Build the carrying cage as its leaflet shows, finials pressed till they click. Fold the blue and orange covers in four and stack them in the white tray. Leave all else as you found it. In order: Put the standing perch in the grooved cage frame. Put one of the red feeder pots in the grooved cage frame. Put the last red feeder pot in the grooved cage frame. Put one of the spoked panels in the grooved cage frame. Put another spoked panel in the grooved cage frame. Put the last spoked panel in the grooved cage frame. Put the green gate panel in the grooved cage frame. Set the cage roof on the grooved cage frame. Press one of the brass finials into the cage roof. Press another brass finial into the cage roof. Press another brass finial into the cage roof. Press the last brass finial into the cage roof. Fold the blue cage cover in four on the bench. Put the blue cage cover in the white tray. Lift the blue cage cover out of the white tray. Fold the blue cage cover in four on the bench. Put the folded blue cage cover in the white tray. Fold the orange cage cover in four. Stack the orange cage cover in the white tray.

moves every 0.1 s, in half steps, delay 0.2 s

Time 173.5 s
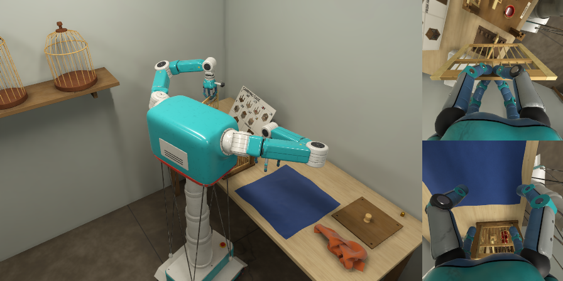C536 R570781578500600500404500529100t500443623i556500623m500556623r444500623e608717518 L498736683500600501518501402008t500510622i510500623m500489622r489500622e429698701

L519496489500530500500
L521498487500530500500
L521500485500530500500
L524506475500526500500
L524514465500518498500
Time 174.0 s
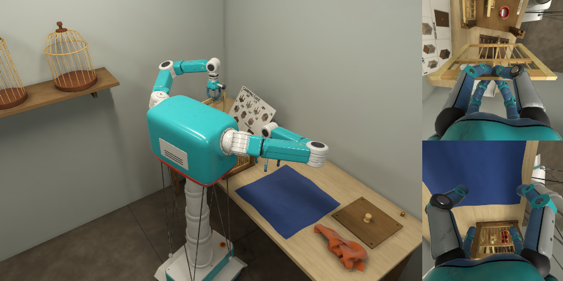C536 R570781578500600500404500529100t500443623i556500623m500556623r444500623e608717518 L503736680500600501489501401008t500510622i510500623m500489622r489500622e436698701

L520514465502510498500
L514512471
L507506482500500500500
hold
hold
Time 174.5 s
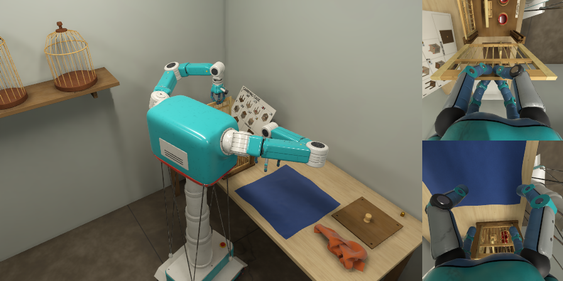C536 R570781578500600500404500529100t500443623i556500623m500556623r444500623e608717518 L509740673501600502478502403008t500510622i510500623m500489622r489500622e442700700

hold
L498498500
L496504500
L496508500
L498508500
L498508500
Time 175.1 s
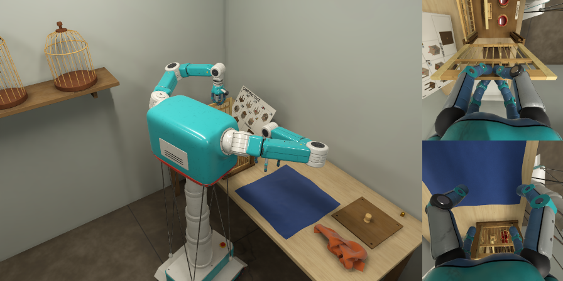C536 R570781578500600500404500529100t500443623i556500623m500556623r444500623e608717518 L508741673501600502478502402008t500510622i510500623m500489622r489500622e442701701

L498508498
L498508498
L500508498
L500508498
L498504500
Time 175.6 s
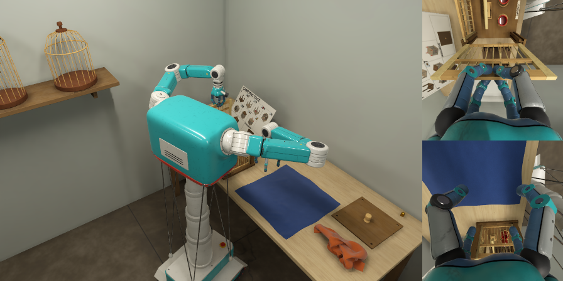C536 R570781578500600500404500529100t500443623i556500623m500556623r444500623e608717518 L508744673501600501478502402008t500510622i510500623m500489622r489500622e442702701

hold
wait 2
L500498498t500488493i479500485m500521486
hold
L500500498
L498502498
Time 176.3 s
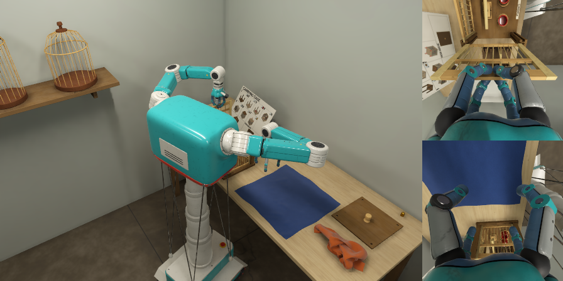C536 R570781578500600500404500529100t500443623i556500623m500556623r444500623e608717518 L508745673501600502478502402008t500510622i510500623m500489622r489500622e442703701

L498504498
L498504498
L500504498
L500502498
L498502498
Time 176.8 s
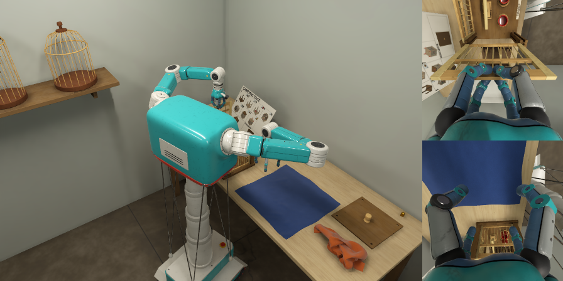C536 R570781578500600500404500529100t500443623i556500623m500556623r444500623e608717518 L508747673501600501478502402008t500510622i510500623m500489622r489500622e442704701

L498504498
L498504498
L500502498
L500504498
L498504500
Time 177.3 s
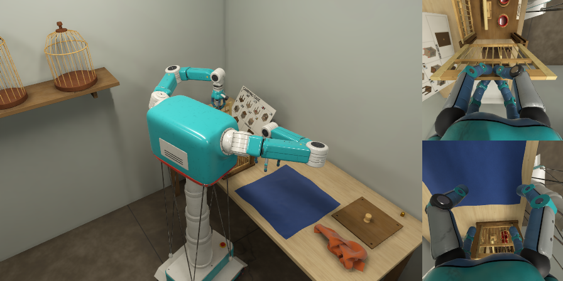C536 R570781578500600500404500529100t500443623i556500623m500556623r444500623e608717518 L508748672501600501478502402008t500510622i510500623m500489622r489500622e442705701

L498504500
L498502498
L498504498
L498504498
hold
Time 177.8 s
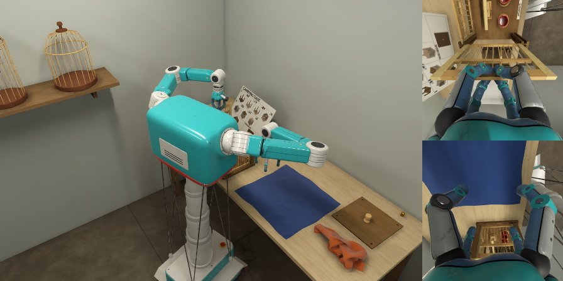C536 R570781578500600500404500529100t500443623i556500623m500556623r444500623e608717518 L508750672501600501478502402008t500510622i510500623m500489622r489500622e442706701

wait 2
L500500498
L500506500
L498508500
L498508498
L498508498
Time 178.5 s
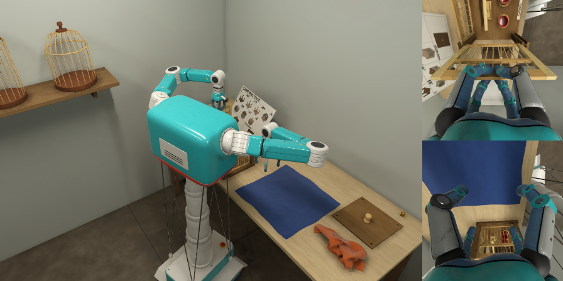C536 R570781578500600500404500529100t500443623i556500623m500556623r444500623e608717518 L508752672501600501478502402008t500510622i510500623m500489622r489500622e441707701

L498510498
L500510498
L500508498
L498508500
L498508500
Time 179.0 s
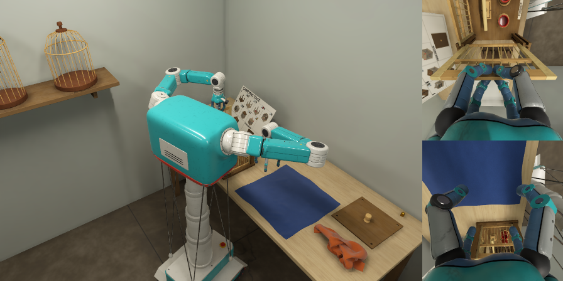C536 R570781578500600500404500529100t500443623i556500623m500556623r444500623e608717518 L508755672501600501478502402008t500510622i510500622m500489622r489500622e441708701

L498508500
L500508498
L500510498
L498510498
L498508498
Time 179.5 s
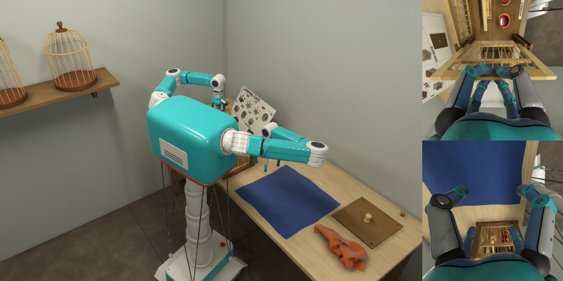C536 R570781578500600500404500529100t500443623i556500623m500556623r444500623e608717518 L509758672501600501478502402008t500510622i510500623m500489622r489500622e441710701

L498508500
L500508500
L498508498
L498508498
L498510500
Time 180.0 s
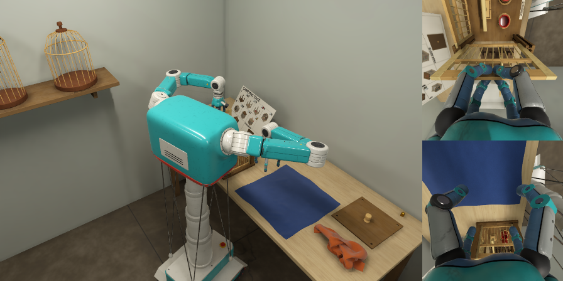C536 R570781578500600500404500529100t500443623i556500623m500556623r444500623e608717518 L509761672501600501478502402008t500510622i510500623m500489622r489500622e441712701

L500510500
L500508498
L498508498
L498508498
L498508500
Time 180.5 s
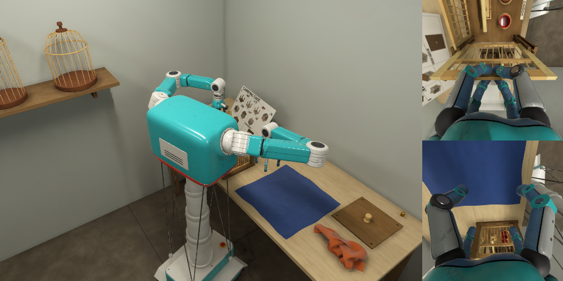C536 R570781578500600500404500529100t500443623i556500623m500556623r444500623e608717518 L509764672501600501478502402008t500510622i510500623m500489622r489500622e441713701

L500508500
L500510498
L498510498
L498508498
L498508500
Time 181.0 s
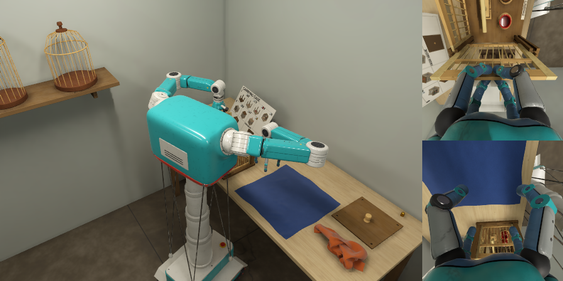C536 R570781578500600500404500529100t500443623i556500623m500556623r444500623e608717518 L509767672501600501478502402008t500510622i510500622m500489622r489500622e441715701

L498508500
L498508498
L500508498
L500510498
L498510498
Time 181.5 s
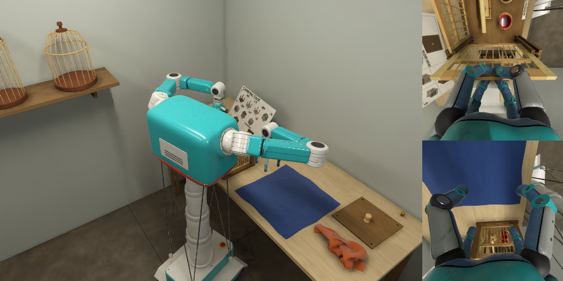C536 R570781578500600500404500529100t500443623i556500623m500556623r444500623e608717518 L508770672501600501478502402008t500510622i510500622m500489622r489500622e441717701

L498508498
L498508500
L500508500
L500508498
L498508498
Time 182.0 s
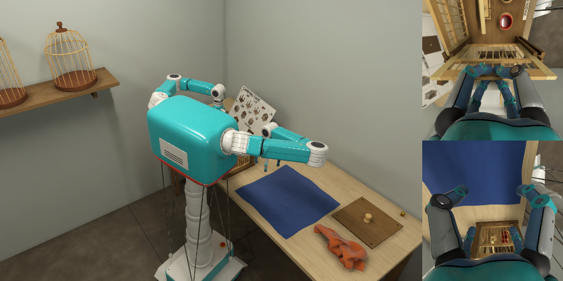C536 R570781578500600500404500529100t500443623i556500623m500556623r444500623e608717518 L508774672501600501478502402008t500510622i510500622m500489622r489500622e441719701

L498510500
L498508500
L500508498
L500508498
L498510498
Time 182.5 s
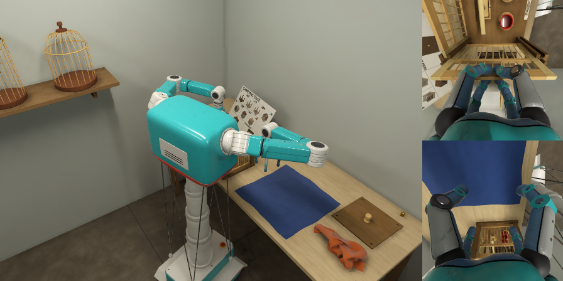C536 R570781578500600500404500529100t500443623i556500623m500556623r444500623e608717518 L508777672501600501478502402008t500510622i510500622m500489622r489500622e441720700

L498510500
L498508500
L498508500
L500508498
L500508498
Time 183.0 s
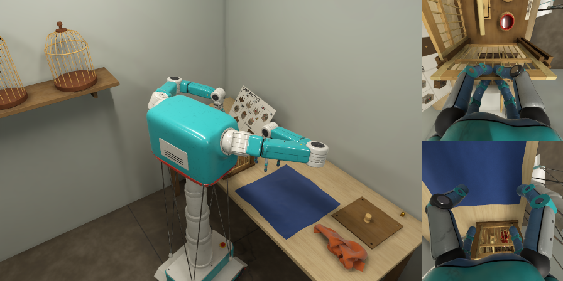C536 R570781578500600500404500529100t500443623i556500623m500556623r444500623e608717518 L508780672501600501478501402008t500510622i510500622m500489622r489500622e440722700

L498508498
L498510500
L498510498
L500508498
L500508498
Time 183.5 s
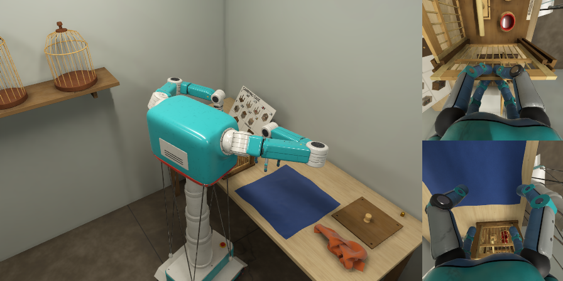C536 R570781578500600500404500529100t500443623i556500623m500556623r444500623e608717518 L508783672501600501478502402008t500510622i510500622m500489622r489500622e440724700

L498508500
L498508500
L498508500
L500508498
L500508498
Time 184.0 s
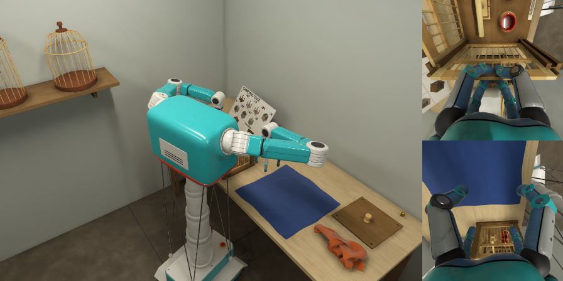C536 R570781578500600500404500529100t500443623i556500623m500556623r444500623e608717518 L508786672501600501478502402008t500510622i510500622m500489622r489500622e440725700

L498510498
L498510500
hold
hold
hold
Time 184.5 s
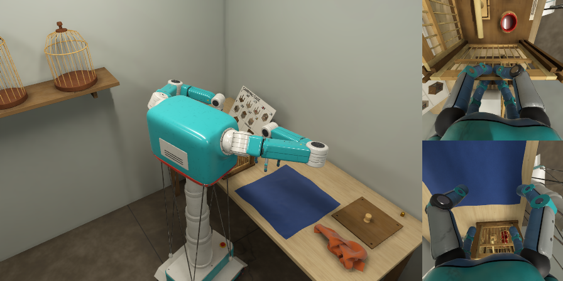C536 R570781578500600500404500529100t500443623i556500623m500556623r444500623e608717518 L508789672501600501478502402008t500510622i510500622m500489622r489500622e441727699

L498498498
L498502498
L500504500
L500506500
L498504498
L498504498
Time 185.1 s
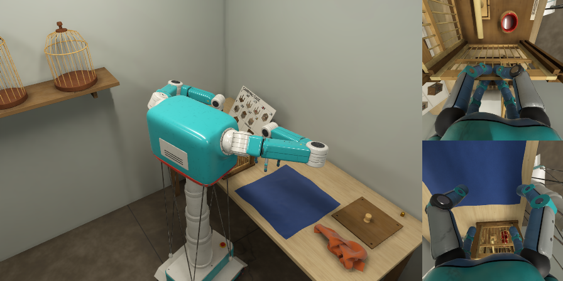C536 R570781578500600500404500529100t500443623i556500623m500556623r444500623e608717518 L509790672501600501478501402008t500510622i510500622m500489622r489500622e441727699

L500504500
L500506500
L500506498
L498498500
L498496500
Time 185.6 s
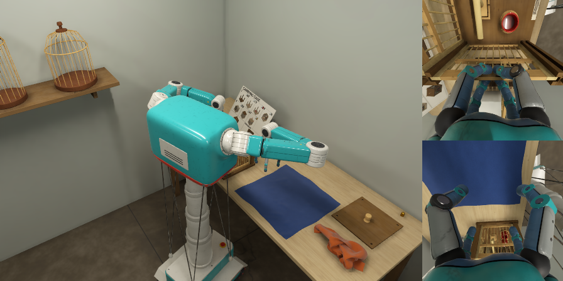C536 R570781578500600500404500529100t500443623i556500623m500556623r444500623e608717518 L509792672501600502478502402008t500510622i510500622m500489622r490500622e441728699

hold
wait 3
Lt500489494i481500488m501519488r519500488
Lt500495497i491500495m500509495r509500495
L498498498t500501500i501500500m500499500r499500500
Lt500502500i502500500m500498500r498500500
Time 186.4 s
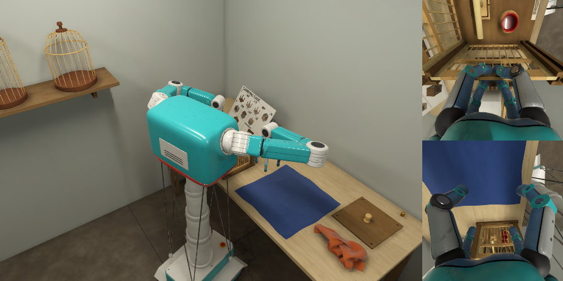C536 R570781578500600500404500529100t500443623i556500623m500556623r444500623e608717518 L509792672501600501478502402009t500511622i510500623m500489622r489500623e441728699

Lt500503500i503500500m500497500r497500500
Lt500503500i503500500m500497500r497500500
Lt500505500i505500500m500496500r496500500
Li505500500m500496500r496500500
hold
hold
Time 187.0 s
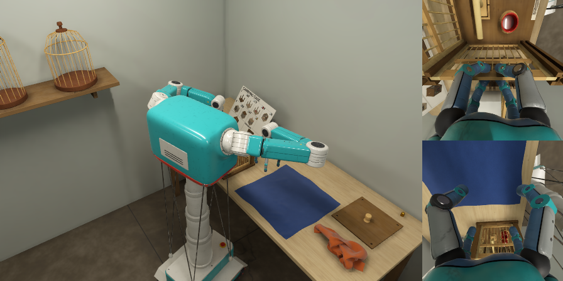C536 R570781578500600500404500529100t500443623i556500623m500556623r444500623e608717518 L508792672501600501478502402019t500516623i515500623m500484623r484500623e441728699

hold
hold
L500494498t500502500i502500500m500498500r498500500
L500476498t500503500r497500500
L500456500i502500500
L498434502500496500500
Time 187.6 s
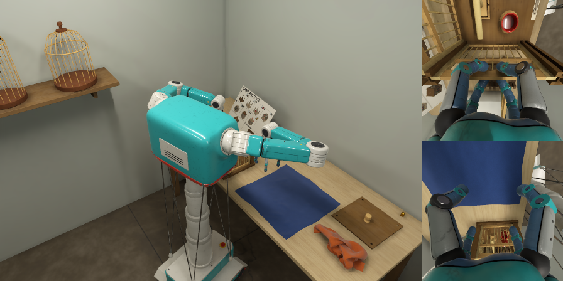C536 R570781578500600500404500529100t500443623i556500623m500556623r444500623e608717518 L509790672501600501478502402025t500519623i519500623m500481623r481500623e441727699

L494424504500490500500
L487444509500482500500
L483476515500474502500
L481494515500470502500
L483498517500468500500
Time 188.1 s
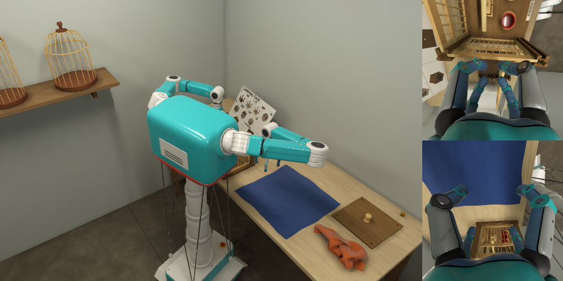C536 R570781578500600500404500529100t500443623i556500623m500556623r444500623e608717518 L506777674500600501490501400027t500521623i520500623m500480623r479500623e438720701

L483498517500470498500
L483498517500470500500
L481498517500468500500
L481500517500468500500
L481500517500470500500
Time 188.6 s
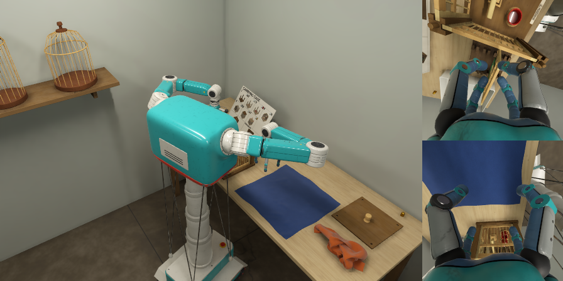C536 R570781578500600500404500529100t500443623i556500623m500556623r444500623e608717518 L502777679500600501519501402027t500521623i520500623m500480623r479500623e432720701

L483498517500470500500
L483498517500468500500
L481498515500468500500
L481498515500470498500
L481498517500470498500
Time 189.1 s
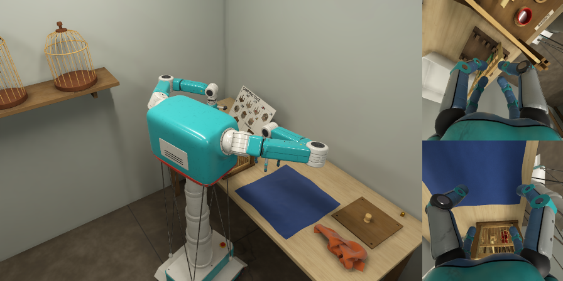C536 R570781578500600500404500529100t500443623i556500623m500556623r444500623e608717518 L497777684499600501547501412027t500521623i520500623m500480623r479500623e427720702

L481498517500470500500
L481498517500468500500
L483498517500468500500
L483498517500470500500
L481498517500470500500
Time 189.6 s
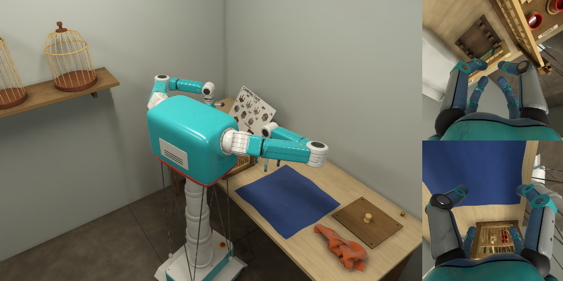C536 R570781578500600500404500529100t500443623i556500623m500556623r444500623e608717518 L493777689500600501570501429027t500521623i520500623m500480623r479500623e421719701

L481500517500470500500
L483498517500470500500
L483498515500468500500
L481498517500468500500
L481500517500470500500
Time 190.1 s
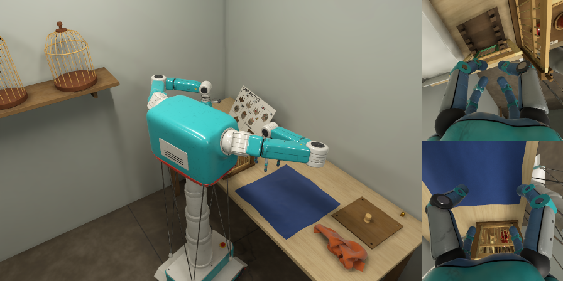C536 R570781578500600500404500529100t500443623i556500623m500556623r444500623e608717518 L488778693499600500588501452027t500521623i520500623m500480623r479500623e416718701

L483500517500470500500
L483506515500470500500
L485524511500478500500
L490542507500486500500
L496542504
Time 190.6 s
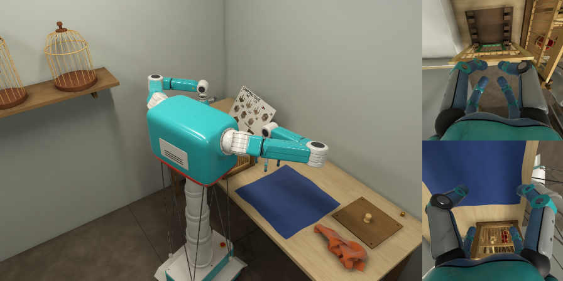C536 R570781578500600500404500529100t500443623i556500623m500556623r444500623e608717518 L484780698499600500597501476027t500521623i520500623m500480623r479500623e411719700

L498532500
L500516498
hold
hold
hold
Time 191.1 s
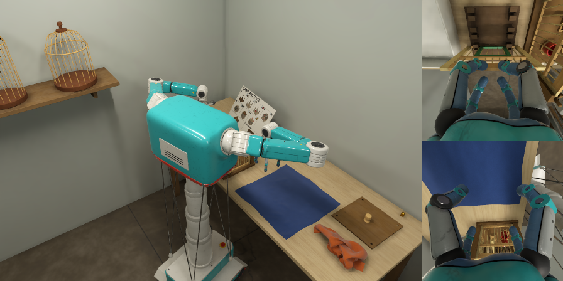C536 R570781578500600500404500529100t500443623i556500623m500556623r444500623e608717518 L483788698499600500598501479027t500521623i520500623m500480623r479500623e411722700

L498500500
L498504500
L498508498500500498500
L498510498
L498512498
L498512498
L496510498
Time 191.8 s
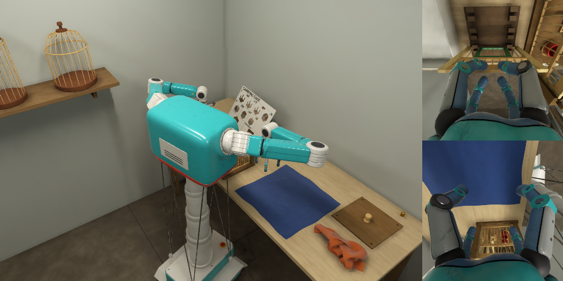C536 R570781578500600500404500529100t500443623i556500623m500556623r444500623e608717518 L483790698500600500598500479027t500521623i520500623m500480623r479500623e411724699

L494510498
L492506496
L490502493
L490500493
L490500493
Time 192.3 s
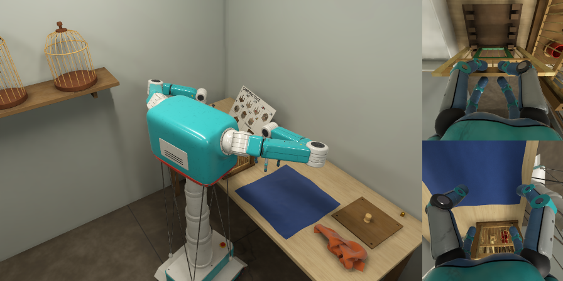C536 R570781578500600500404500529100t500443623i556500623m500556623r444500623e608717518 L482793698500600500598500479027t500521623i520500623m500480623r479500623e410725699

L492500494
L494500496
hold
hold
hold
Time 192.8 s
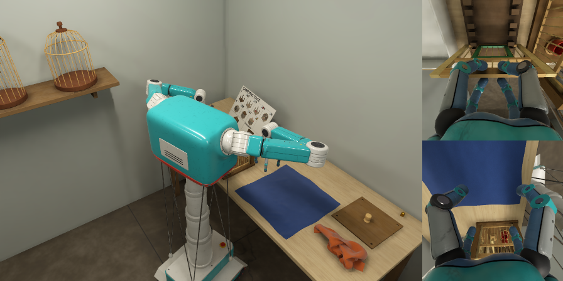C536 R570781578500600500404500529100t500443623i556500623m500556623r444500623e608717518 L480794696500600500598500479027t500521623i520500623m500480623r479500623e408725699

Lt500496500i496500500m500504500r504500500
hold
Li496500500r504500500
Lt500496500i495500500m500504500r505500500
Li495500500m500504500
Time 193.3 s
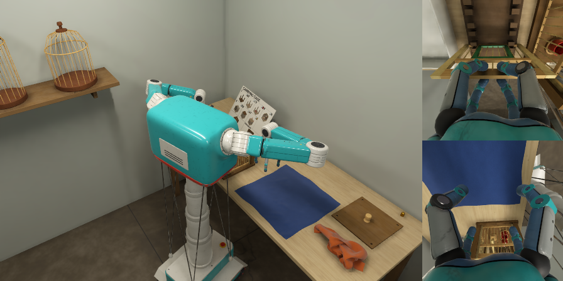C536 R570781578500600500404500529100t500443623i556500623m500556623r444500623e608717518 L480794696500600500598500479021t500517623i518500623m500483623r482500623e408725699

Lt500496500i495500500m500504500r505500500
Lt500496500i495500500m500504500r505500500
Li495500500m500505500r505500500
Lt500499499i496500498m500503498r503500498
Lt500494496i488500493m500512493r512500493
Lt500488493i480500487m500519488r519500488
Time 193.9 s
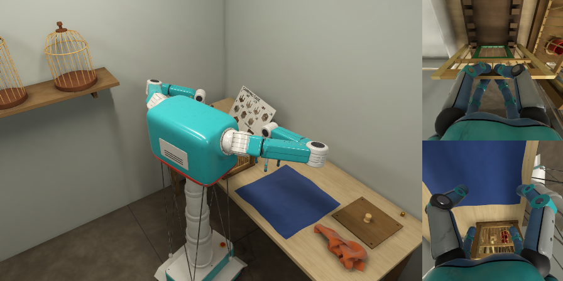C536 R570781578500600500404500529100t500443623i556500623m500556623r444500623e608717518 L480794696500600500598500479012t500513623i512500624m500487624r488500624e408725699

Lt500486492i478500486m500521487r521500487
Li479500486r519500487
Lt500488493m500519488
hold
Lr519500488
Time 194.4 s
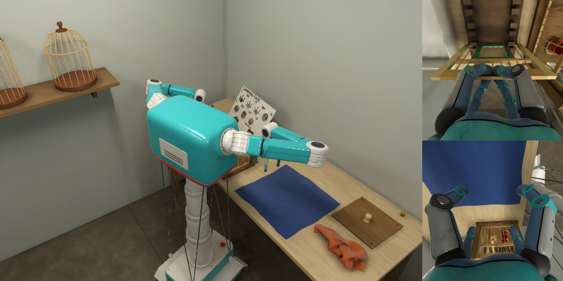C536 R570781578500600500404500529100t500443623i556500623m500556623r444500623e608717518 L480794697500600500598500479008t500511622i510500622m500489622r490500622e408725699

hold
L498492498
L498480498
L500470500
L500466498
L498464498
L498464500
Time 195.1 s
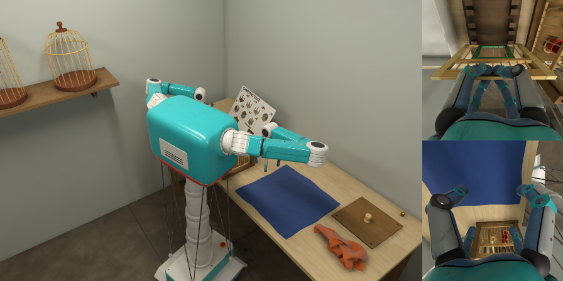C536 R570781578500600500404500529100t500443623i556500623m500556623r444500623e608717518 L480789696500600500598500479008t500511622i510500622m500489622r490500622e408722699

L498472500
L498484498
L500492498500498500500
hold
hold
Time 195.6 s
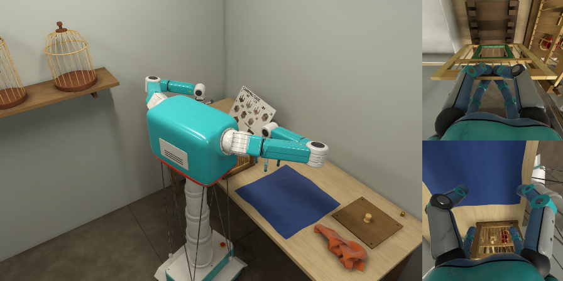C536 R570781578500600500404500529100t500443623i556500623m500556623r444500623e608717518 L480784696500600500598500479008t500511622i510500622m500489622r490500622e407720699

hold
L498478498
L498454498
L500430500
L498418498
L498410498
